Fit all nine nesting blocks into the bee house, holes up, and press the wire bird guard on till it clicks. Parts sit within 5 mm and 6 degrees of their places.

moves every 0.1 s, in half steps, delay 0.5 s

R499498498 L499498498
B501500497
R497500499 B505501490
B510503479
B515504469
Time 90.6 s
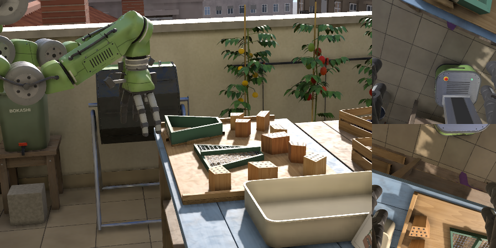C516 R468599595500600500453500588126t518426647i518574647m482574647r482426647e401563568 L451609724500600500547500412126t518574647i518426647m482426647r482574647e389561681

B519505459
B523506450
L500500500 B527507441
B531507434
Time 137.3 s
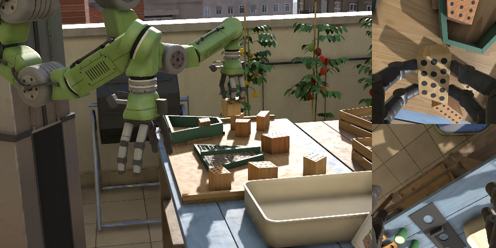C516 R477599524500600500542500591126t518426647i518574647m482574647r482426647e415563561 L538616738500600500449500586035t518525646i518474646m482474646r482525646e482568686

L444498532500430500500
L456500524501444502500
L471504514501464502500
L484508505500482500500
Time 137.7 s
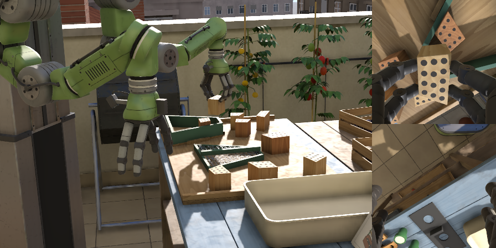C516 R477599524500600500542500591126t518426647i518574647m482574647r482426647e415563561 L523616747499600500405499532035t518525646i518474646m482474646r482525646e476567687

L494510502
L497508499
L499504498
hold
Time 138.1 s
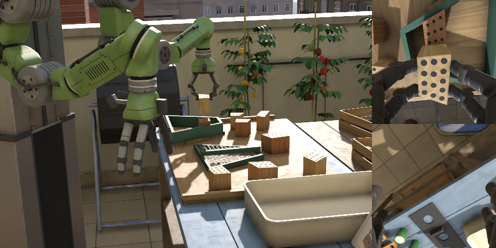C516 R477599524500600500542500591126t518426647i518574647m482574647r482426647e415563561 L514616752499600500400499493035t518525646i518474646m482474646r482525646e472565689

hold
hold
L497502499502498499500
L497506499
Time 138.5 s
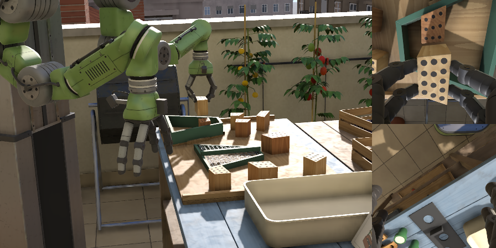C516 R477599524500600500542500591126t518426647i518574647m482574647r482426647e415563561 L513618753499600499401499488035t518525646i518474646m482474646r482525646e472566689

L499512498
L499514498
L497522499
L497530499
L499536498
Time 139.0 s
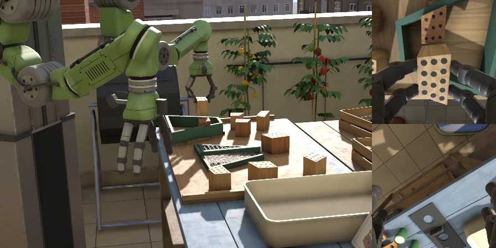C516 R477599524500600500542500591126t518426647i518574647m482574647r482426647e415563561 L513619753499600500401499488035t518525646i518474646m482474646r482525646e472567688

L499540498e499522498
L499538498e499522498
L499534498
L500524500
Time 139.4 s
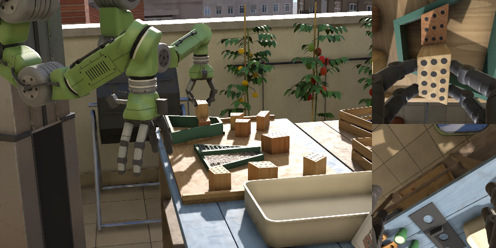C516 R477599524500600500542500591126t518426647i518574647m482574647r482426647e415563561 L513624753499600500401499488035t518525646i518474646m482474646r482525646e472569688

L497516499
L497506499
hold
L499498498
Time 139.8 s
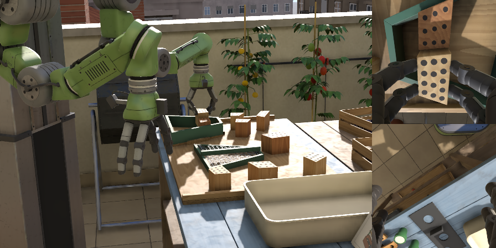C516 R477599524500600500542500591126t518426647i518574647m482574647r482426647e415563561 L513632753499600500401499488035t518525646i518474646m482474646r482525646e472573688

hold
hold
hold
Lt500491498i500513497m500513497r500487497
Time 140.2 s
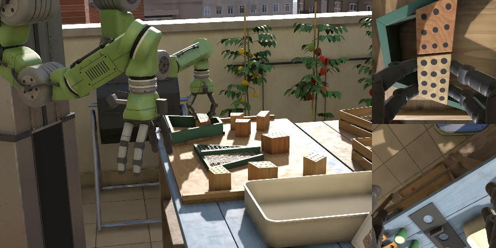C516 R477599524500600500542500591126t518426647i518574647m482574647r482426647e415563561 L513635753499600500401499488035t518525646i518474646m482474646r482525646e472573688

Lt500499500i500501500m500501500r500499500
Lt500501500i500499500m500499500r500501500
L497498499t500501500i500499500m500499500r500501500
Lt500502500i500498500m500498500r500502500
L497496499t500502500i500498500m500498500r500502500
L499490498t500509500i500492500m500492500r500509500
L499478498t500514500i500487500m500487500r500514500
L502462496t500517500i500483500m500483500r500517500
L512450492500502500500t500513500m500487500r500513500
L536460482500510500500
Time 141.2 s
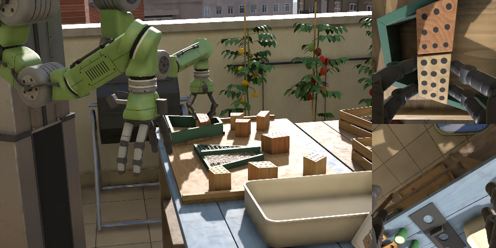C516 R477599524500600500542500591126t518426647i518574647m482574647r482426647e415563561 L513635753499600500401499488041t518528647i518471647m482471647r482528647e472573688

L562478471499516498500
L589492461498522501500r500502500
L609498455500526500500i500499500m500499500
L613500453499528498500
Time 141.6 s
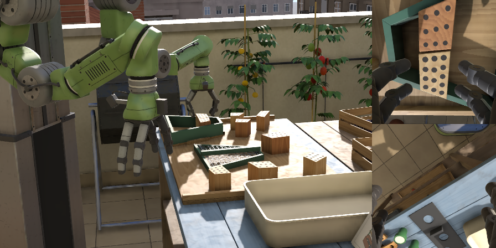C516 R477599524500600500542500591126t518426647i518574647m482574647r482426647e415563561 L514630753499600500401500488070t518543647i518457647m482457647r482542647e472571688

L602500455499526498500
L575508465499520498500
L547516477501512497500
L521518489501506497500
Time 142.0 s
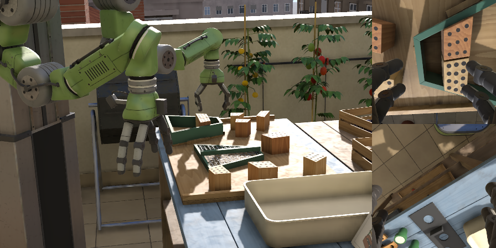C516 R477599524500600500542500591126t518426647i518574647m482574647r482426647e415563561 L529626746499600500400499501080t518548647i518453647m482453647r482548647e481568688

L507514496
L497508499
L497500499
hold
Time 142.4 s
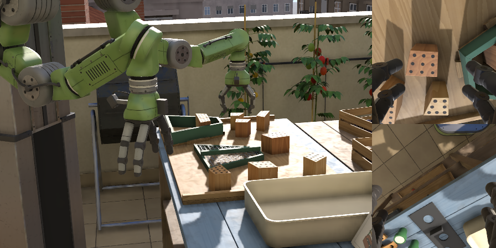C516 R477599524500600500542500591126t518426647i518574647m482574647r482426647e415563561 L549628738499600499402499517080t518548647i518452647m482452647r482548647e491565689

hold
L497504499t500495500i500505500m500504500r500496500
L497512499
L497522499m500505500r500496500
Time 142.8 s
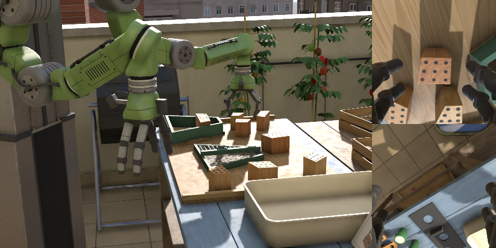C516 R477599524500600500542500591126t518426647i518574647m482574647r482426647e415563561 L551630737500600500402500519080t518548647i518452647m482452647r482548647e491566688

L498528501t500496500i500505500m500505500r500496500
L498524501t500496500i500505500m500505500r500495500
L497516499t500496500i500505500m500505500
Lt500495500i500505500m500505500r500495500
L497500499t500495500i500505500m500505500r500495500
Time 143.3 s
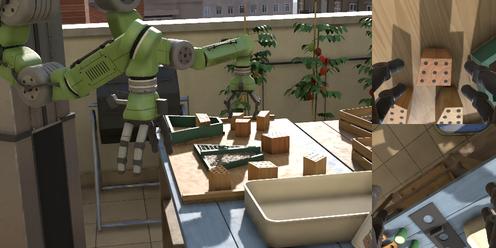C516 R477599524500600500542500591126t518426647i518574647m482574647r482426647e415563561 L551632737500600500402500519072t518544647i518456647m482455647r482545647e491566689

Lt500495500i500505500m500505500r500495500
Lt500495500i500505500m500505500r500495500
Lt500495500i500505500m500505500r500495500
Lt500495500i500505500m500505500r500495500
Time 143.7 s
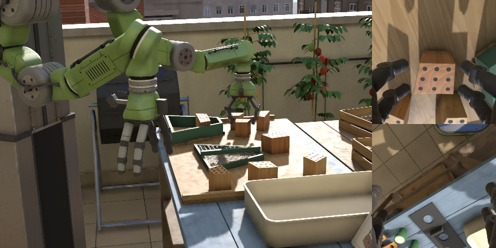C516 R477599524500600500542500591126t518426647i518574647m482574647r482426647e415563561 L551637737500600499402500519063t518540647i518461647m482461647r482540647e492568689

Lt500499500i500505500m500500499r500500499
Lt500501500i500505500
Li500505500
Li500502500
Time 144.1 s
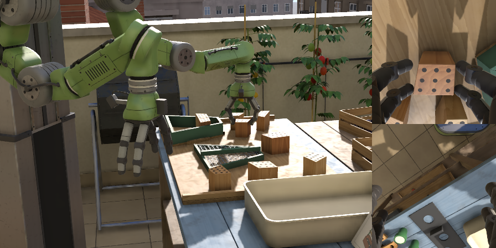C516 R477599524500600500542500591126t518426647i518574647m482574647r482426647e415563561 L551637737500600500402500519051t518533647i518467647m482466647r482535647e492568689

Lt500492499i500509498m500509499r500490499
Lt500485496i500518494m500519496r500480496
Lt500480494i500526490m500526493r500473493
hold
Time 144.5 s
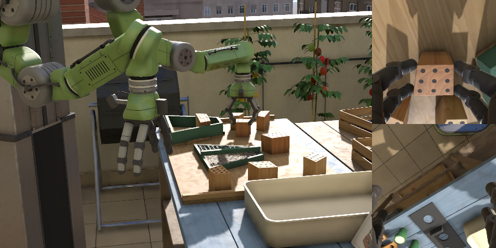C516 R477599524500600500542500591126t518426647i518574647m482574647r482426647e415563561 L551637737500600500402500519045t518532647i518472647m482465646r482535646e492568689

Lt500483495
L497490499m500525493
L497478499
L497452499
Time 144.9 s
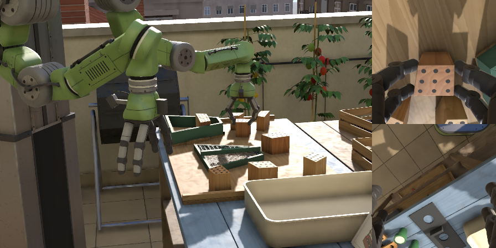C516 R477599524500600500542500591126t518426647i518574647m482574647r482426647e415563561 L551637737500600500402500519041t518530646i518474646m482467646r482533646e492568689

L496428498
L490414499500506500500e494480499
L478418503500516500500e490486499
L458440508500530500500
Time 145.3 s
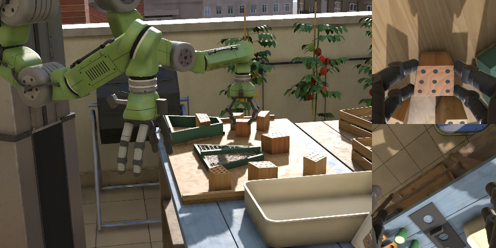C516 R477599524500600500542500591126t518426647i518574647m482574647r482426647e415563561 L551636737500600500402500519040t518530646i518474646m482468646r482533646e492567689

L440466510498542501500
L427486512498552501500
L419494515500560500500
L414498515501562502500
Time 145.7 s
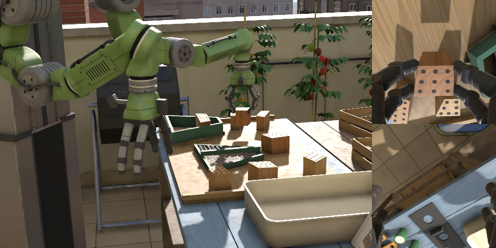C516 R477599524500600500542500591126t518426647i518574647m482574647r482426647e415563561 L550622737500600500402500522040t518530646i518474646m482468646r482533646e490564688

L414498515499562503500
L414498515498562501500
L414500515500562500500
L417500516501562502500
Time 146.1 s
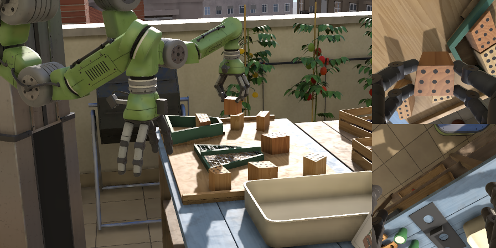C516 R477599524500600500542500591126t518426647i518574647m482574647r482426647e415563561 L537616740501600500415500552040t518530646i518474646m482468646r482533646e481567686

L421498514501558502500
L433498510498548501500
L448498508500536500500
L470504505501522502500
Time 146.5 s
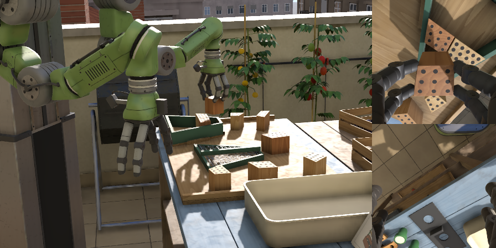C516 R477599524500600500542500591126t518426647i518574647m482574647r482426647e415563561 L520616743500600500447500585040t518530646i518474646m482468646r482533646e472571684

L485510503501512502500
L493512500
L497510499
hold
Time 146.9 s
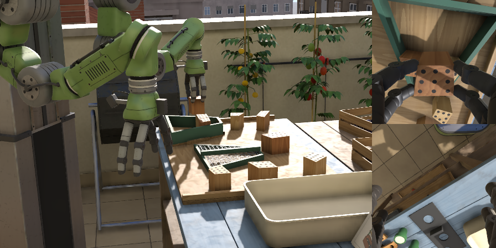C516 R477599524500600500542500591126t518426647i518574647m482574647r482426647e415563561 L505616746500600500483501598040t518530646i518474646m482468646r482533646e466574682

hold
hold
hold
L498502497
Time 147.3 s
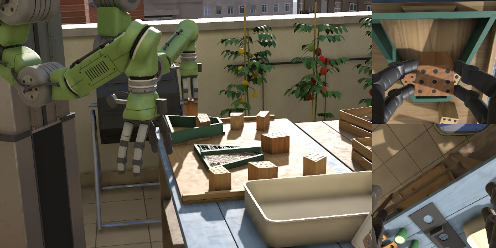C516 R477599524500600500542500591126t518426647i518574647m482574647r482426647e415563561 L502618747500600500491500600040t518530646i518474646m482468646r482533646e465576682

L498508497501500497500
L498512497
L496516498
L497522499
L499530498
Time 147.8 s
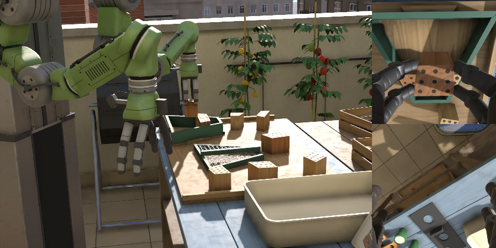C516 R477599524500600500542500591126t518426647i518574647m482574647r482426647e415563561 L502618747500600500491500600040t518530646i518474646m482468646r482533646e465576682

L499536498
L499540498
L499540498
L499536498i500524492
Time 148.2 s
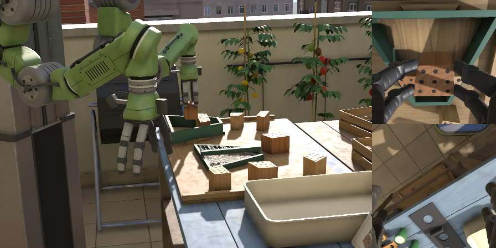C516 R477599524500600500542500591126t518426647i518574647m482574647r482426647e415563561 L502622746501600500491500600040t518530646i518474646m482468646r482533646e465578681

L499524498
L497516499
hold
hold
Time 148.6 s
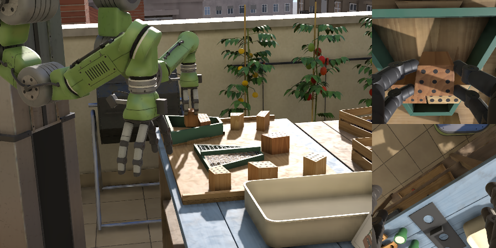C516 R477599524500600500542500591126t518426647i518574647m482574647r482426647e415563561 L502630746501600500491500600040t518530646i518474646m482468646r482533646e464582680

L499500498
hold
Lt500487497i500519494m500519495r500481495
L499498498t500496499i500506499m500507499r500493499
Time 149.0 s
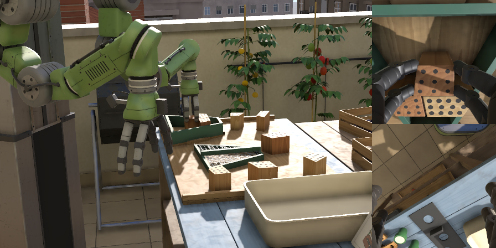C516 R477599524500600500542500591126t518426647i518574647m482574647r482426647e415563561 L502636746501600500491500600040t518530646i518474646m482468646r482533646e464583680

Lt500501500i500499500m500499500r500501500
Lt500501500i500499500m500499500r500501500
L497498499t500501500i500498500m500498500r500501500
Lt500502500i500498500m500498500r500502500
Lt500506500i500493500m500495500r500505500
Lt500511500i500485500m500489500r500511500
Lt500515500i500481500m500485500r500515500
Lt500517500i500480500m500482500r500518500
L499496498t500518500i500481500m500481500r500518500
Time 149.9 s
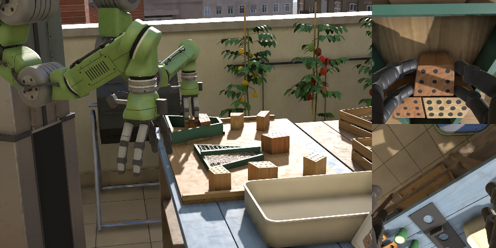C516 R477599524500600500542500591126t518426647i518574647m482574647r482426647e415563561 L502635746501600500491500600046t518532646i518471647m482465646r482535646e464583680

L499490498t500516500i500483500m500484500r500516500
L499480498m500491500r500509500
L502462496499502498500m500497500
L509450492500506500500
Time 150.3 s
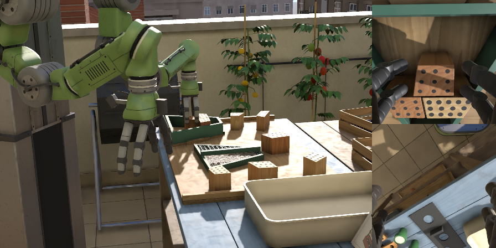C516 R477599524500600500542500591126t518426647i518574647m482574647r482426647e415563561 L502635746501600500491500600079t518548647i518453647m482451646r482550647e464583680

L527460475500516500500
L549478458500526500500
L573490440500538500500
L588496426500548500500
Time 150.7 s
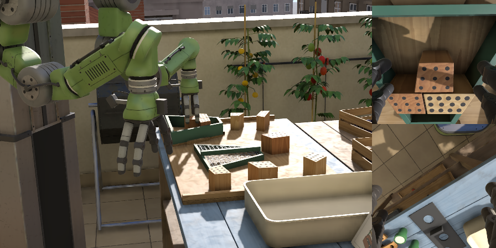C516 R477599524500600500542500591126t518426647i518574647m482574647r482426647e415563561 L502631746501600500491500600111t518564647i518437647m482436647r482564647e464582680

L595500419497552499500
L599500417497554499500
L600498418499554498500
L598498420500554500500
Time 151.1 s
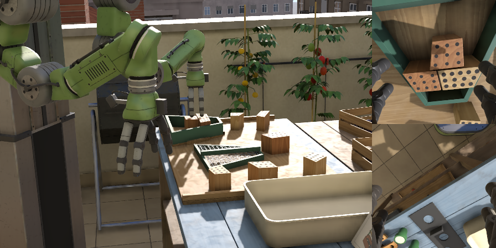C516 R477599524500600500542500591126t518426647i518574647m482574647r482426647e415563561 L512626738501600501509499600112t518564647i518436647m482436647r482564647e467580678

L600498418499554498500
L599498417499554498500
L599498417499554498500
L598498420499552498500
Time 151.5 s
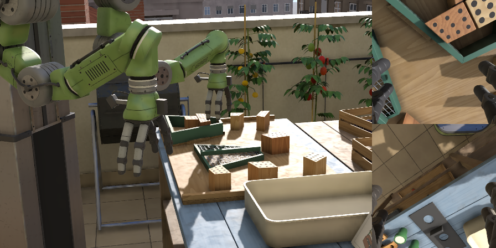C516 R477599524500600500542500591126t518426647i518574647m482574647r482426647e415563561 L533626721500600500547500588112t518564647i518436647m482436647r482564647e474579674

L591498424499550498500
L581498433499544498500
L560508449499532498500
L539516468501520497500
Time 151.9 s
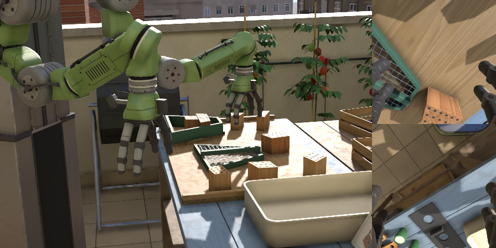C516 R477599524500600500542500591126t518426647i518574647m482574647r482426647e415563561 L555626704499600500577501563112t518564647i518436647m482436647r482564647e487577672

L516518485501510497500
L504514495
hold
L497502499500500500500
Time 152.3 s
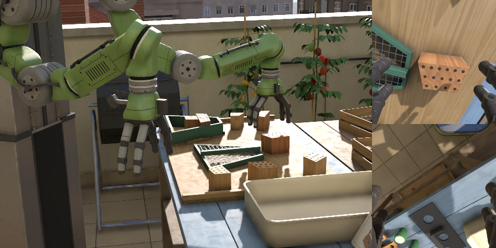C516 R477599524500600500542500591126t518426647i518574647m482574647r482426647e415563561 L573627690499600499593501536112t518564647i518436647m482436647r482564647e499572669

hold
hold
L498502501501500497500t500496500i500502500m500503500r500498500
L498510501t500494500i500504500m500505500r500496500
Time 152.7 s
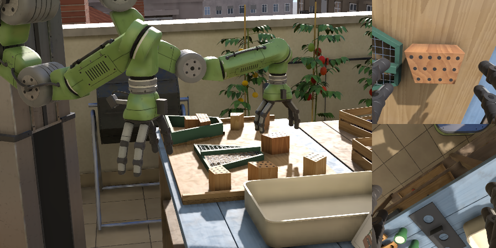C516 R477599524500600500542500591126t518426647i518574647m482574647r482426647e415563561 L575630688500600500595501532112t518564647i518436647m482436647r482564647e501573668

L496522501m500505500r500496500
L497528499i500504500m500505500r500496500
L497526499i500504500m500505500r500496500
L499516498t500499500m500505500r500495500
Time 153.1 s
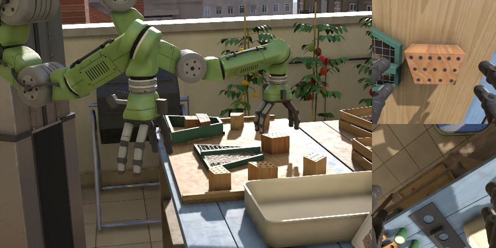C516 R477599524500600500542500591126t518426647i518574647m482574647r482426647e415563561 L575631688500600500595500531111t518563647i518437647m482436647r482564647e501573668

L497506499t500498500i500504500m500505500r500495500
Lt500497500i500504500m500505500r500495500
Lt500497500i500504500m500505500r500495500
L497498499t500497500i500504500m500505500r500495500
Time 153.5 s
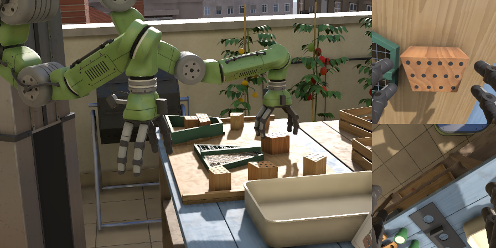C516 R477599524500600500542500591126t518426647i518574647m482574647r482426647e415563561 L575636688500600500595500531101t518558647i518441647m482443647r482559647e500574668

Lt500497500i500504500m500505500r500495500
Lt500496500i500504500m500505500r500495500
Lt500496500i500504500m500505500r500495500
Lt500496500i500504500m500505500r500495500
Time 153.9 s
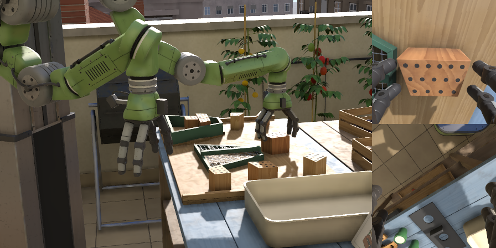C516 R477599524500600500542500591126t518426647i518574647m482574647r482426647e415563561 L575637688500600500595500531094t518555647i518446647m482448647r482553647e500575668

Lt500499500i500499500m500505500r500495500
Lt500501500i500499500m500505500r500495500
Lm500505500r500495500
Lt500498500m500501500r500499500
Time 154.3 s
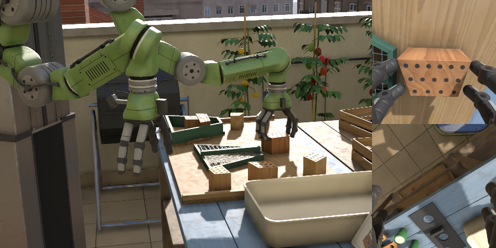C516 R477599524500600500542500591126t518426647i518574647m482574647r482426647e415563561 L575637688500600500595500531086t518551647i518449647m482454646r482548647e500575668

Lt500491500i500511500m500510499r500490499
Lt500483499i500521499m500520497r500480497
Lt500479498i500529497m500528494r500472495
hold
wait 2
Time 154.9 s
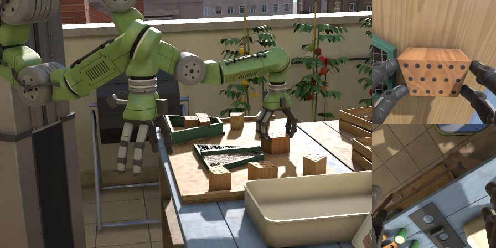C516 R477599524500600500542500591126t518426647i518574647m482574647r482426647e415563561 L575637688500600500595500531086t518551647i518449647m482458647r482543647e500575668

L497488499
L497472499
L497442499
L494418502500498500500
L480410510500492500500
L462420522500482500500
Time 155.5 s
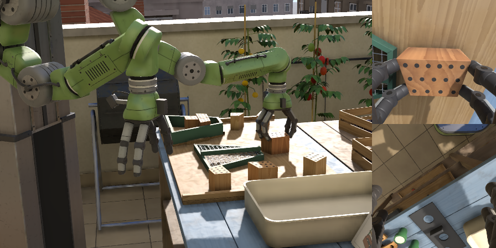C516 R477599524500600500542500591126t518426647i518574647m482574647r482426647e415563561 L575637688500600500595500531081t518548646i518451647m482460646r482541646e500575668

L432448542500470500500e460504512
L408474560500458500500e440518515
L390490569498450501500
L383496574499446503500
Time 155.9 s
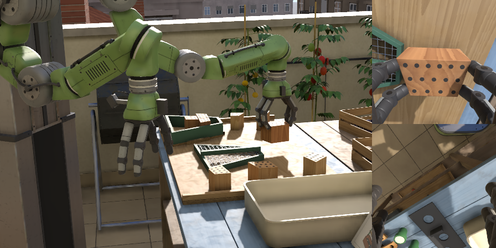C516 R477599524500600500542500591126t518426647i518574647m482574647r482426647e415563561 L574622689501600500594499534081t518548646i518451647m482460646r482541646e500571668

L380500576499446503500
L382498575499444503500
L382498575499444503500
L382500575499446503500
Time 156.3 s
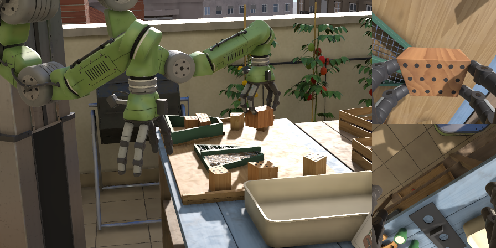C516 R477599524500600500542500591126t518426647i518574647m482574647r482426647e415563561 L557615700502600500581499558081t518548646i518451647m482460646r482541646e487574671

L380500576501446502500
L380498576501444502500
L380498576501444502500
L385498573499446503500
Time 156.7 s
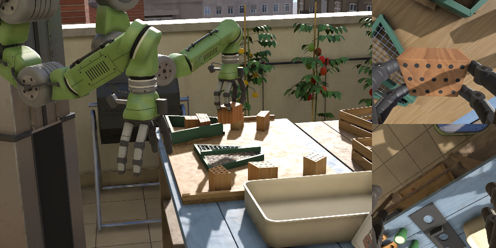C516 R477599524500600500542500591126t518426647i518574647m482574647r482426647e415563561 L532615716501600500552500585081t518548646i518451647m482460646r482541646e473575672

L398498564499454503500
L417500552501462502500
L445504533501476502500
L469508515501488502500
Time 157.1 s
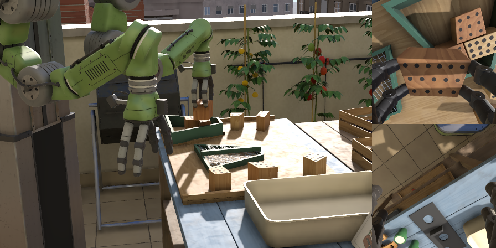C516 R477599524500600500542500591126t518426647i518574647m482574647r482426647e415563561 L508615731501600500516500599081t518548646i518451647m482460646r482541646e463575672

L488510503
L496510501
L500506500
hold
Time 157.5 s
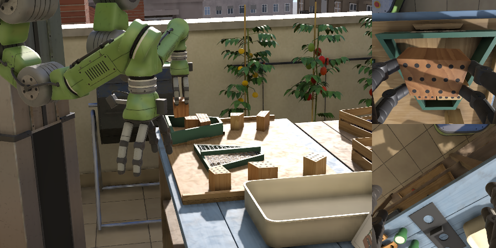C516 R477599524500600500542500591126t518426647i518574647m482574647r482426647e415563561 L491616742500600499488501599081t518548646i518451647m482460646r482541646e460574676

hold
L497498499500498500500
hold
hold
